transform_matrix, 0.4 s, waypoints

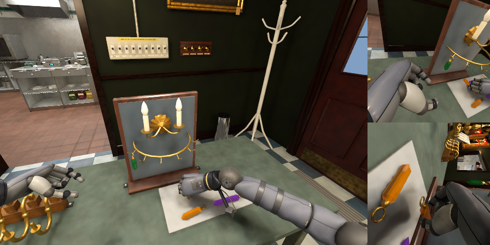R 599 -55 51, 68 19 -71, -24 97 3, 9, tips 15 29 124, 15 61 125, 6 44 69, -9 40 61, -21 39 55. L 470 262 241, 13 -75 -64, -98 -17 0, 20, tips 15 -22 125, 15 -72 125, 6 -44 74, -10 -40 66, -21 -39 60. Base. Camera 142 -7 592, 89 -8 -45, -9 -100 0
right matrix: -0.697 -0.238 0.676 0.599 -0.151 0.971 0.186 -0.055 -0.701 0.028 -0.713 0.051; gripper: 0.009; thumb: 0.015 0.029 0.124; index: 0.015 0.061 0.125; middle: 0.006 0.044 0.069; ring: -0.009 0.040 0.061; little: -0.021 0.039 0.055
left matrix: 0.111 -0.985 0.133 0.470 -0.633 -0.173 -0.755 0.262 0.766 0.000 -0.642 0.241; gripper: 0.020; thumb: 0.015 -0.022 0.125; index: 0.015 -0.072 0.125; middle: 0.006 -0.044 0.074; ring: -0.010 -0.040 0.066; little: -0.021 -0.039 0.060
base: 0.000 0.000 0.000

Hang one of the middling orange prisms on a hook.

right matrix: -0.808 -0.213 0.550 0.583 0.078 0.886 0.458 -0.091 -0.584 0.412 -0.699 0.098; gripper: 0.000; thumb: 0.016 0.042 0.121; index: 0.017 0.050 0.122; middle: 0.007 0.044 0.064; ring: -0.010 0.041 0.057; little: -0.021 0.041 0.052
left matrix: 0.111 -0.985 0.133 0.470 -0.633 -0.174 -0.754 0.262 0.766 0.000 -0.643 0.242; index: 0.015 -0.071 0.125
